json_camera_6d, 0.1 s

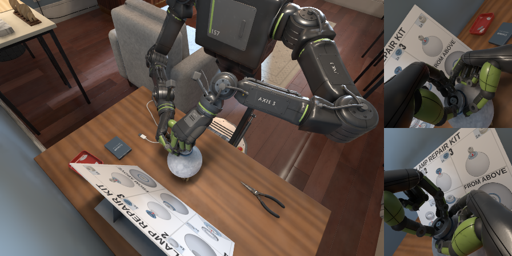R -31 63 642, 70 70 -16, -66 54 -52, 28, tips 14 17 124, 15 74 125, 6 45 63, -10 43 56, -22 42 51. L -22 50 621, -4 66 75, 85 -38 37, 20, tips 15 -28 125, 24 -63 125, 6 -64 125, -10 -41 66, -21 -39 59. Base. Camera 699, 5 -59 -80
{"right": {"position": [-0.031, 0.063, 0.642], "rotation": [0.274, -0.470, -0.839, -0.659, 0.543, -0.520], "gripper": 0.028, "thumb": [0.014, 0.017, 0.124], "index": [0.015, 0.074, 0.125], "middle": [0.006, 0.045, 0.063], "ring": [-0.010, 0.043, 0.056], "little": [-0.022, 0.042, 0.051]}, "left": {"position": [-0.022, 0.050, 0.621], "rotation": [-0.531, -0.653, 0.539, 0.846, -0.379, 0.375], "gripper": 0.020, "thumb": [0.015, -0.028, 0.125], "index": [0.024, -0.063, 0.125], "middle": [0.006, -0.064, 0.125], "ring": [-0.010, -0.041, 0.066], "little": [-0.021, -0.039, 0.059]}, "base": [0.000, 0.000, 0.000]}

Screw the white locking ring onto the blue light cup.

{"right": {"position": [-0.030, 0.062, 0.642], "rotation": [0.274, -0.469, -0.839, -0.659, 0.544, -0.520], "gripper": 0.013, "thumb": [0.015, 0.038, 0.120], "index": [0.017, 0.054, 0.121], "middle": [0.007, 0.044, 0.063], "ring": [-0.011, 0.043, 0.056], "little": [-0.021, 0.042, 0.051]}, "left": {"position": [-0.021, 0.054, 0.624], "rotation": [-0.132, -0.754, 0.643, 0.990, -0.070, 0.120], "gripper": 0.021, "thumb": [0.015, -0.030, 0.124], "index": [0.024, -0.066, 0.125], "middle": [0.006, -0.065, 0.126], "ring": [-0.010, -0.041, 0.066], "little": [-0.021, -0.039, 0.059]}, "base": [0.000, 0.000, 0.000]}
